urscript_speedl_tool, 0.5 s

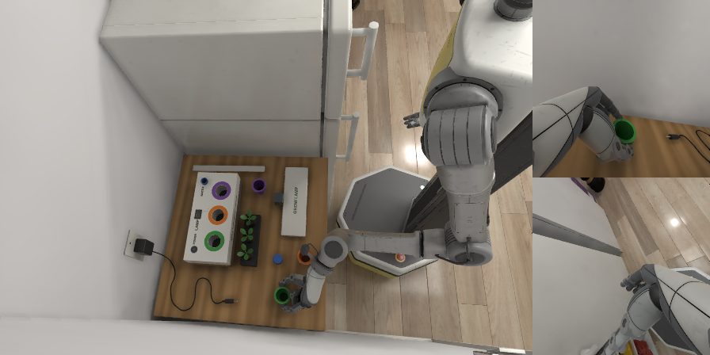R 404 1243 733, -95 29 -13, 17 81 56, 104, tips 9 -10 133, 25 112 135, 7 113 135, -11 113 131. L -89 1114 81, -78 62 -7, -11 -3 99, 30, tips 13 -18 134, 16 -81 135, 7 -47 80, -11 -43 71. Base. Camera 2046, -12 92 39, 99 13 0

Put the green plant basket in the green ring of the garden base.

speedl(in_tool([0.000, 0.000, 0.000, 0.00, 0.00, 0.00]), a=5) # right
rq_move(0) # right
set_thumb([0.000, 0.000, 0.000]) # right
set_index([0.000, 0.000, 0.000]) # right
set_middle([0.000, 0.000, 0.000]) # right
set_ring([0.000, 0.000, 0.000]) # right
speedl(in_tool([0.000, 0.000, 0.000, 0.00, 0.00, 0.00]), a=5) # left
rq_move(223) # left
set_thumb([0.004, -0.026, -0.004]) # left
set_index([0.002, 0.021, -0.003]) # left
set_middle([0.000, 0.000, -0.013]) # left
set_ring([0.000, 0.000, -0.012]) # left
set_base([0.000, 0.000, 0.000])
